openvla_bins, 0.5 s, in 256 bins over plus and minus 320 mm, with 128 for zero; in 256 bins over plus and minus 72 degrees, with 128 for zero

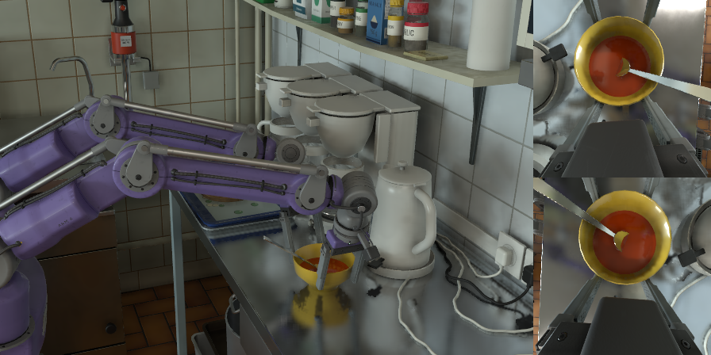R 152 221 1463, -11 79 60, 94 -13 33, 70. L 95 177 1573, 17 98 8, -86 19 -47, 70. Camera 1636, 1 -93 -38

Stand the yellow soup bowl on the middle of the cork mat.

127 127 131 128 128 128 224 130 130 125 128 128 128 223
